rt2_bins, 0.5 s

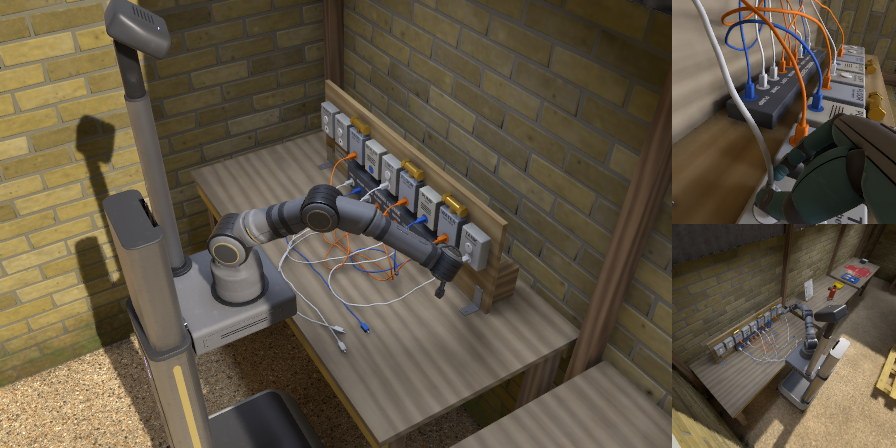R 583 -234 180, 76 0 -64, 0 100 0, 5, tips 15 27 104, 14 52 105, 5 37 57. Base. Camera -302 -1164 1318, 38 68 -63, 87 -50 -1

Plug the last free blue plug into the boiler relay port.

0 92 128 157 128 128 128 148 128 124 128 128 132 128 128 128 131 128 128 128
